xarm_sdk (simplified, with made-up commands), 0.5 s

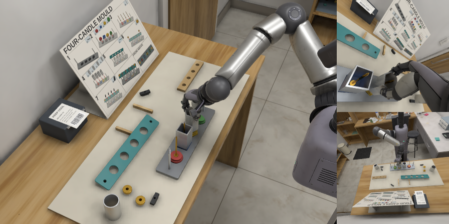R 480 -73 115, 0 0 -100, 86 -51 0, 39, tips 13 13 105, 20 64 105, 5 64 105, -8 36 47. Base. Camera 162 777 1063, 30 -63 -72, -90 -43 0
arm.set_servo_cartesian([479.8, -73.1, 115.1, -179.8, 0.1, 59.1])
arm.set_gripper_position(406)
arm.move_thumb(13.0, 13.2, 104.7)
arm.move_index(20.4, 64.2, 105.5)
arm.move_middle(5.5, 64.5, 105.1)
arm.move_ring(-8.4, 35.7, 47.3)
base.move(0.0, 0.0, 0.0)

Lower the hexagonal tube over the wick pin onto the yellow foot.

arm.set_servo_cartesian([479.1, -72.6, 102.5, -179.8, -0.1, 59.2])
arm.set_gripper_position(251)
arm.move_thumb(14.5, 27.9, 102.6)
arm.move_index(18.9, 55.8, 104.2)
arm.move_middle(5.2, 57.2, 103.9)
arm.move_ring(-8.4, 35.8, 47.3)
base.move(-0.1, -0.1, 0.0)
